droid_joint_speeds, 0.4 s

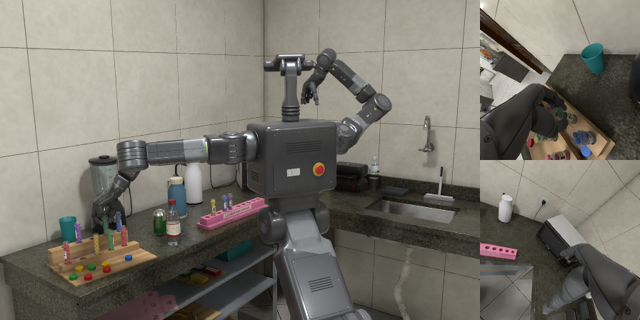R joints 125 64 -71 102 -88 106 -142, 391 -328 539, 0 0 -100, 100 0 0, 96, tips 15 -12 123, 21 106 124, 4 106 125, -13 107 122, -28 104 102. L joints 95 86 -114 97 51 -80 110, 355 619 122, 0 0 -100, -2 -100 0, 14, tips 15 -32 124, 24 -60 126, 6 -61 125, -10 -40 64, -21 -40 58. Torso joints 332. Base. Camera -1372 790 681, 90 -39 -19, -40 -92 -1

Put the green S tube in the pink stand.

[0.00, 0.00, 0.00, 0.00, 0.00, 0.00, 0.00, 0.00, 0.000, 0.000, 0.000, 0.000, 0.000, 0.000, 0.000, 0.000, 0.000, 0.000, 0.000, 0.000, 0.000, 0.000, 0.000, 0.12, 0.08, 0.15, 0.08, 0.04, -0.22, -0.17, 1.00, 0.000, 0.000, 0.000, 0.000, 0.003, -0.001, 0.000, 0.003, 0.001, 0.000, -0.001, -0.010, -0.001, 0.001, -0.009, 0.000, 0.000, 0.000, 0.000]
